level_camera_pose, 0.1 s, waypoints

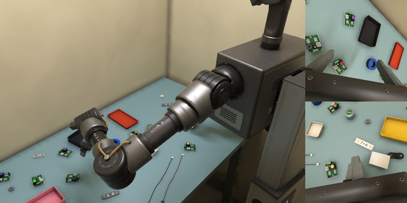R 204 865 1175, -56 82 9, 17 0 99, 0. L -264 826 954, -27 83 49, 44 -34 83, 110. Base. Camera 954, 0 54 84, 100 -1 0
R551716544444582509517500599000 L434707488473583549544466583110 B500500500

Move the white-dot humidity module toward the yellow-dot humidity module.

R552717546446583511521501598040 L434707488473583549545466583110 B500500501
